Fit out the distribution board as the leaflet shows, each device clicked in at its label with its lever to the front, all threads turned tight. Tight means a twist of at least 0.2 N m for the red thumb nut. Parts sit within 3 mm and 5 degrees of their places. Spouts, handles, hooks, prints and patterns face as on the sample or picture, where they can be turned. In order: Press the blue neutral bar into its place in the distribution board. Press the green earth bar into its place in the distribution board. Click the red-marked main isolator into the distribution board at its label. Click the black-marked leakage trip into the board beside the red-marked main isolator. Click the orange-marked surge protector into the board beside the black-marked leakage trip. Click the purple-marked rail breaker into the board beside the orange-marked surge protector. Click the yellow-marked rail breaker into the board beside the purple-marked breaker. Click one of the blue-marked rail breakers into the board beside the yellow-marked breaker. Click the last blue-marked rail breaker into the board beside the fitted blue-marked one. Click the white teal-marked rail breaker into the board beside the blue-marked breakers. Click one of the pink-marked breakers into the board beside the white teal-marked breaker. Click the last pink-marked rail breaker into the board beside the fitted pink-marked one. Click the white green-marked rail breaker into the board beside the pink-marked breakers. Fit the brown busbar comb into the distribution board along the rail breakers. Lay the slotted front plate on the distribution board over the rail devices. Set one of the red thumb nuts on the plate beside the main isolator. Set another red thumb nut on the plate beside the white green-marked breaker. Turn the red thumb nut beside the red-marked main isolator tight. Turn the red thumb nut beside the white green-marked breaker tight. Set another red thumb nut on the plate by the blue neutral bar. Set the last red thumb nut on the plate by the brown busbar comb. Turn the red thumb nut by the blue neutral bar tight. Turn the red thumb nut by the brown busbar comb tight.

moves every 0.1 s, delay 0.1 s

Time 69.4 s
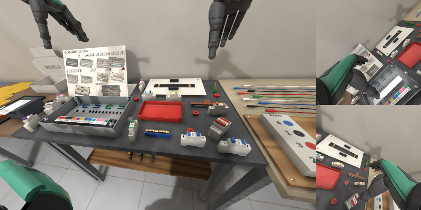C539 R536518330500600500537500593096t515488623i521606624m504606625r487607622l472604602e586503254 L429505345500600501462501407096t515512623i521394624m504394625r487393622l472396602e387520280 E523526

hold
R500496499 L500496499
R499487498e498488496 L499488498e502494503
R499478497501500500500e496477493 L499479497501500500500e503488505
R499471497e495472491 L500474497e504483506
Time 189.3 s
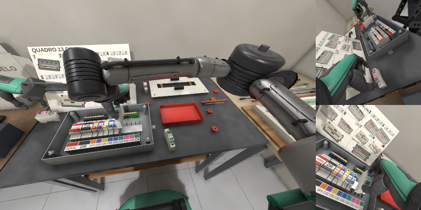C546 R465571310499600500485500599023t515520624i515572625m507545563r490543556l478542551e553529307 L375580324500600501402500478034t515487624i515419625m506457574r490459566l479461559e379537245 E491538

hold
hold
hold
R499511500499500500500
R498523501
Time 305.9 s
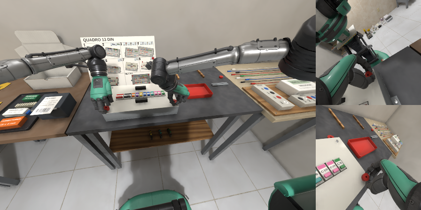C546 R522588341500600499580500560010t508536622i522570627m505552620r490543556l478542551e577514302 L442587331499600500470500596014t522467623i523443623m509434626r490457556l478458551e411529282 E491538

R498498507501461501500t507495503i502495499m502509506r500497510l501497509e530497485 L504500502500462499500t494502501i500495502m498501500r500502510l501503509e476498483
R497498507501476501500t507506500i501489497m501506504r500498509l501497508 L502500503500477499500t495489498i499501500m497506498r500502509l501503508
Rt508519494i500484496m501500501r500499505l501499504 Lt498477493i498509498m498512496r500501505l501502505
Rt506531486i498481494m500494497r500501498l501501498 Lt501466486i497516494m498516493r500500497l500499498
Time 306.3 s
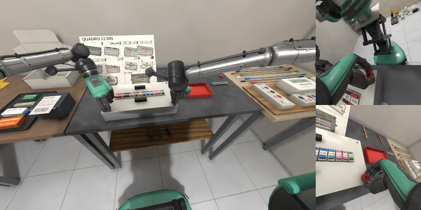C546 R523588341500600500546501589011t512534624i524567626m505551621r490540564l479539558e589512296 L442587330499600500431499573019t519470624i523438625m507435625r490459564l479461558e401528275 E491538

L501500502500499499500i498516494r500500497l501499497
Rt507530486i497480493m500495498r500500497l501500498 Lt500468486m499515494r500500497
Rt508529487r500501497l500500498 Li498516494r500500497l501499498
R494498505501502500500l500500498 L501501502500504499500l500500498
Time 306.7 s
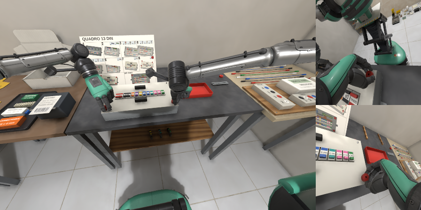C546 R523588341500600500546501589007t510536623i524567626m505548620r490541561l479540555e589512296 L442587330499600500431499572015t520468624i524440625m505436625r490459561l479460555e401528275 E491538

R494498504501507500500i498481494r500501497l500500498 L501501502500509499500r500499497l500500498
R494498504500510501500t508526489i498482495m500498499l500501498 L501501502500511500500l500500498
R494498505500511501500t508523490i498484495m500499499r500501498 L501501502500512500500
R494499505501516501500t508520493i498486496m500499500r500501498 L501500502500516499500t498469486r499499498
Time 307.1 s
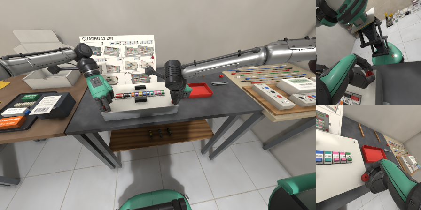C546 R523588341500600499556501583006t510536623i524566626m505549620r490542557l478540552e587512297 L442587330499600500441499581014t522467624i524441624m505436625r490458558l479460552e403529276 E491538

R494499504501521501500t507516494i498488496m500501501l500501499 L501501503500522499500
R494499504501522501500t508514496i498489497e480499508 L501501503500523500500t496470486i497514494l500499499
R494499505501521501500t508512496i497490497m501501501 L501501502500522500500
R495499505500519501500t509512496m501499500 L501500502500520500500t492474488i497515493r500499499
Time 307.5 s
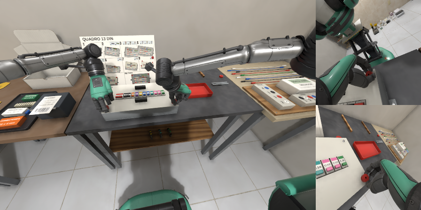C546 R523588341500600500578500562007t507537622i525565626m505552622r490543556l478541551e581513300 L442587330499600500468500595009t526464623i524441624m505437625r490458556l478459551e408529280 E491538

R495499505500517501500t509513496i498490497 L501500502500518500500e510496506
R495499505501515501500t510516495i498488497m500496499 L502500503500516499500t493475489i498512496
R494499505501514501500t511522491i498485495m500493497 L503500503501514499500
R495500505501513501500 L504500503501513500500t493478489i498510496m500515493
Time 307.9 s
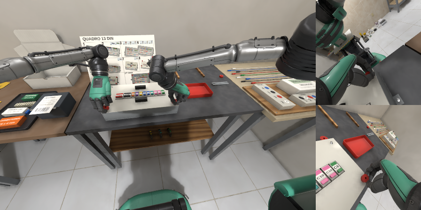C546 R523587341500600500591500540004t506540621i524564626m506554623r490543556l478542551e576514302 L441587330500600500493500600001t527457621i523445623m505438624r490457556l478458551e412528282 E491538

R495500505501512501500t512519493 L504500503501512500500
R495500505500510501500t511514496i497487496m499493498e491499502 L503500504500510499500t492490495i498510496m500513494
R495499505500507501500t511510498i497489497m499495499 L503500505500508499500t491493497i499509497m501511496
R496499505501505501500t511505499i498491498m500496499 L503500505501506500500t491495499i499508498m501509497
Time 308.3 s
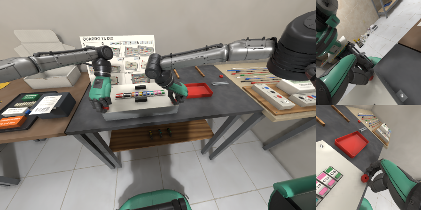C546 R522587341501600500597499523000t505544620i525564626m506555624r490543556l478542551e571515304 L442587330500600499511501599000t528448617i523444624m505440624r490457556l478458551e413528283 E491538

R496500505t511500501i498493498m500497499 L503500504501503500500t490499500i499507498m501508497
R496501505500501501500t511498502i499494499m500498500 Lt489504502i499504499m500505498
R496501505t510496502i499495498m500499500 Lt488507503i499503499m500503499
Rt510495503i499495499m501500500r500500501l501500501 Lt488510504i500502499m500502499
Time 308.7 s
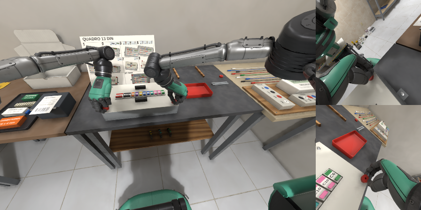C546 R522587341501600500598499520002t505543621i524564626m506556624r490543556l478542551e571515304 L442587330499600500514500599000t528448618i523443625m506441624r490457556l478458551e413528283 E491538

Rt510495503i499495499r500499503l501499502 Lt488512505i500501500m501501500
Rt511496502i499495499 Lt490513506r500500501l500500501
Rt511494502i499498499m500503501r500498503l501499503 Lt490516506i500499500m500498500r500501502
Rt510488502i499503499m500510501r500498503l500499504 L503500505t488524506i500492500m500492500r500501504l501502505
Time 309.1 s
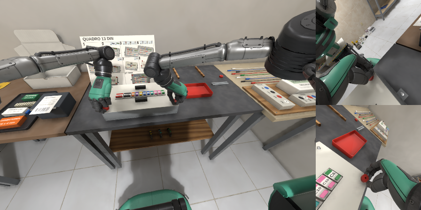C546 R522587341501600500598499520012t508535623i525566626m506557625r490541559l479540553e571515304 L442587330499600500514500599000t528449618i523441625m506439625r490457557l478458552e414528283 E491538

Rt507486501i499506499m500515501r500499507l500499503 Lt488530506i500487500m500488500r500502507l501502507
R499501505t504488500i499506499m500515500l501498503 Lt487531506i500488500r500501505
Rt501492500m500511500r500501503l501499503 Lt485534506m500494500l500501504
Rm500504500r500500501l500500502 L504501501500501500500t487523501i500497500r500500502l500500502
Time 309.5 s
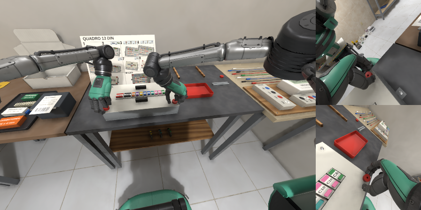C546 R522587341500600500598500520035t515522624i524572625m506572625r490540565l479539557e571515303 L442587330500600500514500599031t519474624i523429625m506428625r490459563l479461558e414527282 E491538

Rt500499500m500501500 Lt497505500r500500502
Rm500498500l500500501 Lt501496500r500500502
Lt503492500r500500502
R500499500m500499500 L500499500
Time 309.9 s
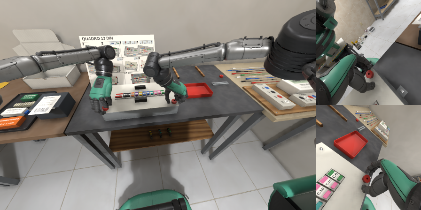C546 R522587341500600501598500521039t515520624i524574625m506574625r490540566l479539559e571515303 L442587330500600500515500599041t513483624i523427625m506427625r490459565l478461559e414527283 E491538

Lr500501501
R501498500 L501498500t501499500
R502490501 L502491501500498500500e502492499
R506481502500498501500t500499500i500501500m500501500e506487495 L505482502500494500500t501501500i500499500m500499500e505485500
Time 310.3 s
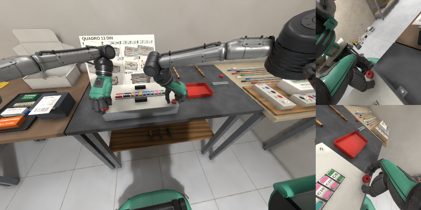C546 R522587341500600500598500521038t515520624i524574625m506573625r490540566l479539559e571515303 L443586330500600500514500599038t514480624i523427625m506427625r490460566l478461559e414527282 E491538

R519481507500495501500e518485491 L518481506500484500500e511491503
R535487513500491500500e530491488 L532487510500471500500e516500507
R548494519500488500500e539497485 L545493514500460500500e518505509
R555498522500486500500e544501481 L552497517500453500500e514506506
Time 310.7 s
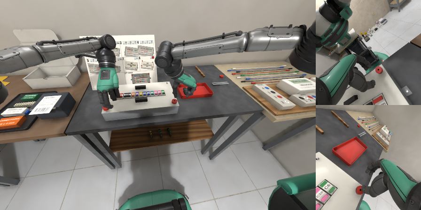C546 R535580347499600500595501532040t515519624i524574625m506574625r490540566l479539559e583510298 L455579335500600500475500597040t515481624i523426625m506426625r490460566l478461559e421525285 E491538

R556499523500486500500e543503478 L555499518500450500500e509504504
R556499522500486500500e541506476 L555499518500449499500e502501501
R556499522500485499500e538509475 L555498518501449499500e497496499
R557499522501485499500e538517474 L555498518501449499500
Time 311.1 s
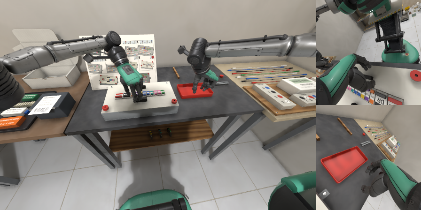C546 R556580356499600499587501549040t515519624i524575625m506574625r490540566l479539559e597511290 L475579341499600500421500562040t515481624i523426625m506426625r490460566l478461559e424526286 E491538

R558500522501486500500 L555499518501449500500
R558500523501486500500 L556499519501449500500
R557500523501486500500 L556498518501449499500e514474499
R557500523500486500500e512508488 L555499517501450499500e530464499
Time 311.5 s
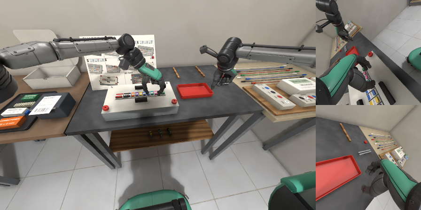C546 R581580366499600500574501567040t515519624i524575625m506574625r490540566l479539559e611518280 L499579350499600499400499492040t515481624i523426625m506426625r490460566l478461559e424521286 E491538

R556499522500486500500e512509486 L551499517502453500500
R554498521501486500500e509509489 L548499516502456500500e555466495
R555500521501486500500e505507494 L538500512502465500500e550478494
R555499523501486500500 L527498509502475500500e540487494
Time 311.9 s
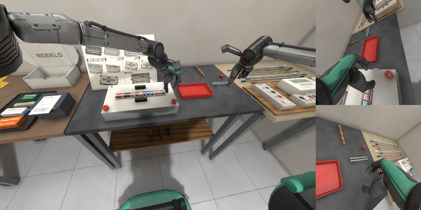C546 R604579375499600499558502581040t515519624i524575625m506574625r490540566l479539559e616522274 L520578356499600499427499432040t515481624i523426625m506426625r490460566l478461559e442507285 E491538

R554499523501486500500 L515499506501485500500e525495496
R552498523501487499500
R542497519502490499500
R529498513502493500500
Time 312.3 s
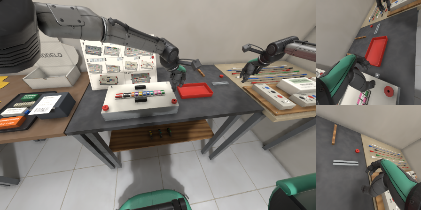C546 R627579384499600499541502591040t515519624i524575625m506574625r490540566l479539559e614524276 L526578358500600500441500419040t515481624i523426625m506426625r490460566l478461559e454504284 E491538

R515498507501496500500
R505499503
hold
hold
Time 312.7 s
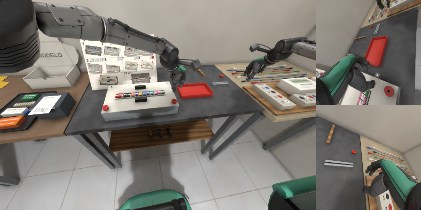C546 R633579387499600500536501593040t515519624i524575625m506574625r490540566l479539559e611526281 L526578358499600500441500420040t515481624i523426625m506426625r490460566l478461559e454504284 E491538

hold
hold
hold
B504500500
B510501500
